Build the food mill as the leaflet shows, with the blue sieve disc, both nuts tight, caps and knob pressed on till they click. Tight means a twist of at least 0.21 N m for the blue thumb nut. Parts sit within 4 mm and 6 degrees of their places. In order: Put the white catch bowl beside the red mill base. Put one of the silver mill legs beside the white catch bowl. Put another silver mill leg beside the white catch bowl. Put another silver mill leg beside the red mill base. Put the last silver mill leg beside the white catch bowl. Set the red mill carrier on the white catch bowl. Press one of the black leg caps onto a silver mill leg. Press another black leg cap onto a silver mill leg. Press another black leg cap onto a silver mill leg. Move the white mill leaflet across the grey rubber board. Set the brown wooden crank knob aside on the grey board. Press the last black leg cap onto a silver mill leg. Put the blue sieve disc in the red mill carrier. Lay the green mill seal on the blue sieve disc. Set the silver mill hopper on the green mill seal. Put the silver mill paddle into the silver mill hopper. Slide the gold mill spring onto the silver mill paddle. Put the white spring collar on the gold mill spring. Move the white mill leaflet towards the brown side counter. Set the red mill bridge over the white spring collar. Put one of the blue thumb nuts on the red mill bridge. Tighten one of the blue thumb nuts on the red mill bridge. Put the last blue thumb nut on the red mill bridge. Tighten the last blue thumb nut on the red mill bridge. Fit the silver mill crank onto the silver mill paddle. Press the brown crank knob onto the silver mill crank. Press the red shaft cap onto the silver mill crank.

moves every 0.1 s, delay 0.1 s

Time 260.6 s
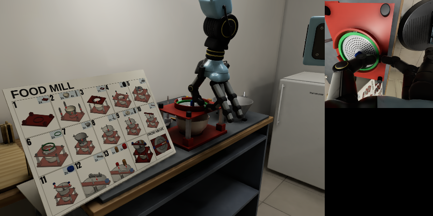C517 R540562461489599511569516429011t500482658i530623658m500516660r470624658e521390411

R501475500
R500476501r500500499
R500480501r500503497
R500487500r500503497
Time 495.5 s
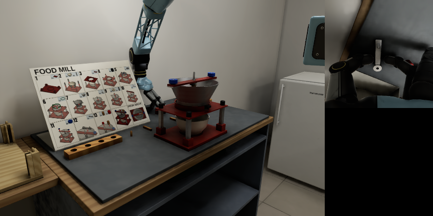C517 R475596546503600499596497474025t500475657i530623659m500523660r470625657e515456466

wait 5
Ri500502498
Rt500504500m500496500
Rt500505500
Rm500496500
Rt500504500m500496500
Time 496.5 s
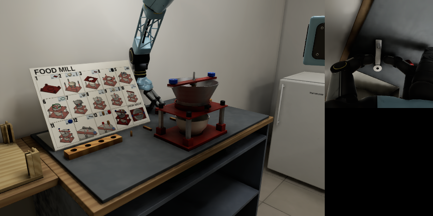C517 R475596547503600499596496474018t500478658i530622660m500520660r470625657e515456466

Rm500496500
Rt500503500m500496500
Rt500503500m500496500
Rt500499500m500496500
Rt500501499m500498499
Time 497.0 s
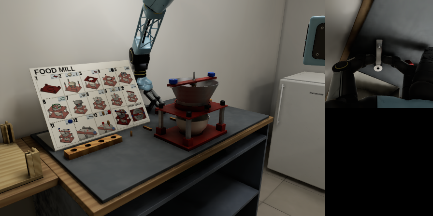C517 R475596546503600499596496474011t500480658i530622660m500515660r470625657e515456466

Rt500504497i500499500m500493496r500497503
R500501500t500507496i500495504m500489494r500493506
Rt500508496i500492506m500489494r500492506
Ri500494505m500488494r500492506
R500501500t500508497i500495504r500492506
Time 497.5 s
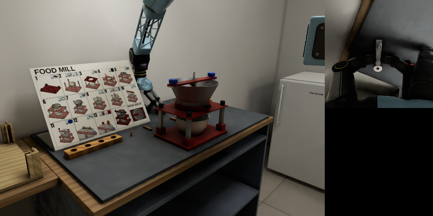C517 R475596547504600499596496474009t500481657i530614666m500513659r470617663e515456466

Ri500495503r500492505
Ri500494504r500492505
Rr500492505
Rr500492505
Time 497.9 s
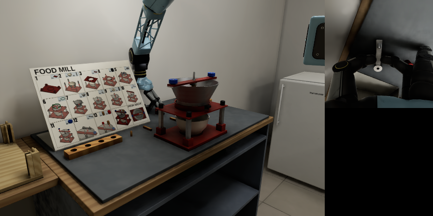C517 R476596546505600499596495474008t500482657i530612668m500514659r470612667e514457466

hold
R498501500r500492505
hold
hold
R498501501r500492505
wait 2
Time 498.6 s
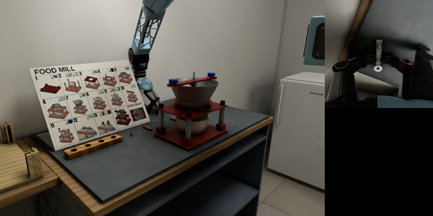C517 R475596546505600499596495474008t500482657i530610669m500514659r470610668e514457466

Ri500501499r500502498
Ri500506495r500508494
hold
Ri500506496r500508494
Ri500506496r500508494
Ri500506495
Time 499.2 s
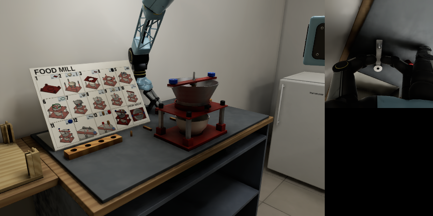C517 R475596547504600499596495474008t500482657i530613667m500514659r470618662e514457466

Ri500508494
Ri500502499r500503497
hold
hold
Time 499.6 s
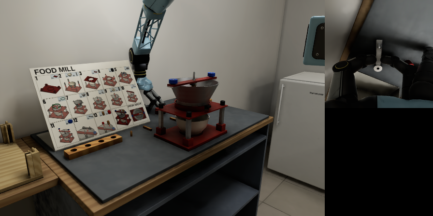C517 R475596547504600499596496474008t500482657i530620661m500514659r470624658e515456466

R501496500
R501492500
R500490500
R500490500
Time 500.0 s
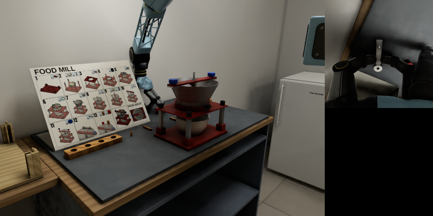C517 R475594547503600499596497474008t500482657i530616664m500514659r470625656e515454466

R500487500
R500483500
R500476500
R500470500
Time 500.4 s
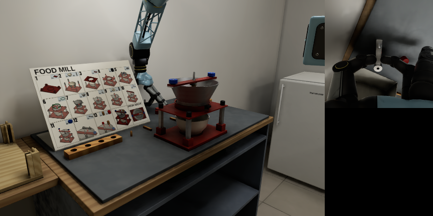C517 R475588547503600499596497474008t500482657i530616664m500514659r470625656e515448464

R500466500
R500466499
R501465499
R502463498500501500500
